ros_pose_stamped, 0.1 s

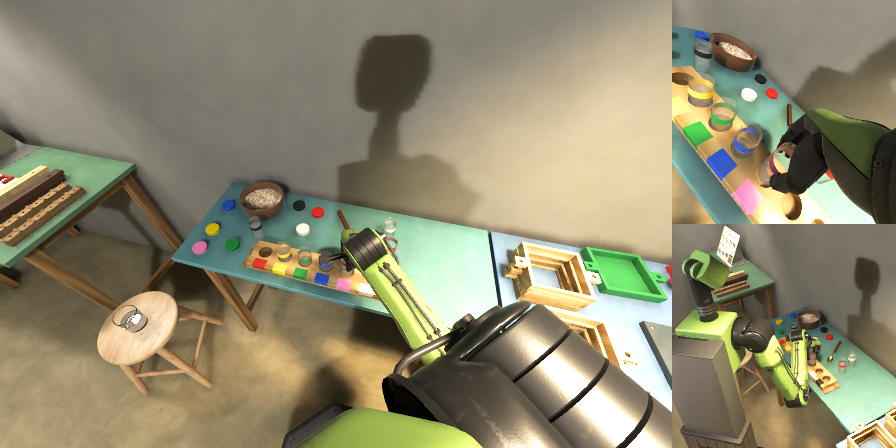R 448 -269 92, 2 2 -100, 89 -46 1, 32, tips 15 20 124, 24 67 125, 6 67 125, -10 43 56. Base. Head -30 49. Camera 118 -39 702, 57 -33 -75, -50 -87 0
pose: {position: {x: 0.4480, y: -0.2686, z: 0.0916}, orientation: {x: -0.855, y: -0.518, z: -0.011, w: 0.003}}
gripper: {position: 0.0323}
thumb: {thumb_x: 0.0151, thumb_y: 0.0199, thumb_z: 0.1244}
index: {index_x: 0.0236, index_y: 0.0672, index_z: 0.1254}
middle: {middle_x: 0.0064, middle_y: 0.0672, middle_z: 0.1246}
ring: {ring_x: -0.0099, ring_y: 0.0426, ring_z: 0.0558}
base: {forward: 0.0000, left: 0.0000, turn_left: 0.000}
head: {pan: -0.525, tilt: 0.855}

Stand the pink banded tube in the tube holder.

pose: {position: {x: 0.4473, y: -0.2682, z: 0.0765}, orientation: {x: -0.853, y: -0.522, z: -0.017, w: 0.002}}
gripper: {position: 0.0173}
thumb: {thumb_x: 0.0168, thumb_y: 0.0390, thumb_z: 0.1203}
index: {index_x: 0.0221, index_y: 0.0567, index_z: 0.1224}
middle: {middle_x: 0.0063, middle_y: 0.0597, middle_z: 0.1218}
ring: {ring_x: -0.0099, ring_y: 0.0421, ring_z: 0.0559}
head: {pan: -0.523, tilt: 0.855}
